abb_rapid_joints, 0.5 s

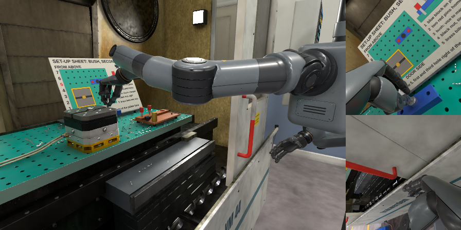R joints -46 27 -7 117 -88 68 -169, 214 -80 840, -37 92 -8, 78 27 -56, 96, tips 17 -13 122, 29 106 123, 6 107 125, -18 107 121. L joints 23 84 -9 81 -125 53 -152, 637 557 1061, 25 23 -94, -87 -37 -32, 0, tips 17 -39 123, 24 -55 125, 6 -52 123, -14 -42 57. Torso joints 648. Base. Camera -202 789 1216, 81 -53 -25, -55 -83 -1
T_ROB_R: MoveAbsJ [-45.9,26.6,-7.2,117.2,-88.0,67.8,-169.0], vmax, fine, tool0;
T_ROB_R: g_MoveTo 96.0;
T_ROB_R: Set_thumb [16.9,-12.7,121.9];
T_ROB_R: Set_index [29.1,106.1,123.5];
T_ROB_R: Set_middle [5.6,107.1,124.6];
T_ROB_R: Set_ring [-18.0,106.9,121.0];
T_ROB_L: MoveAbsJ [22.6,84.3,-9.4,81.1,-125.4,52.7,-152.2], vmax, fine, tool0;
T_ROB_L: g_MoveTo 0.0;
T_ROB_L: Set_thumb [16.9,-39.4,122.7];
T_ROB_L: Set_index [24.2,-55.2,124.6];
T_ROB_L: Set_middle [5.6,-51.5,123.3];
T_ROB_L: Set_ring [-13.5,-42.4,56.6];
Set_torso [647.7];
Set_base [0.0,0.0,0.0];

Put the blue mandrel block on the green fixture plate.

T_ROB_R: MoveAbsJ [-46.0,26.6,-7.1,117.4,-88.0,67.8,-169.0], vmax, fine, tool0;
T_ROB_R: Set_thumb [16.8,-12.7,121.9];
T_ROB_R: Set_index [29.1,105.9,123.5];
T_ROB_R: Set_middle [5.6,107.0,124.6];
T_ROB_R: Set_ring [-18.0,106.8,121.1];
T_ROB_L: MoveAbsJ [19.4,81.8,-9.6,81.7,-129.6,49.6,-149.4], vmax, fine, tool0;
T_ROB_L: Set_thumb [18.7,-52.8,117.9];
T_ROB_L: Set_index [23.2,-47.4,121.8];
T_ROB_L: Set_middle [5.6,-46.7,120.8];
T_ROB_L: Set_ring [-13.4,-42.4,56.5];
Set_torso [646.7];
